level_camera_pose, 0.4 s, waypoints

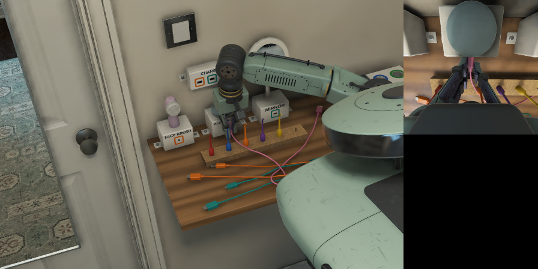R -8 969 1215, -6 98 18, 95 0 31, 11. Base. Camera 1012, -6 63 78, 100 9 0
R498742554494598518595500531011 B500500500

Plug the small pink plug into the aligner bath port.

R498742554494598518595500531026
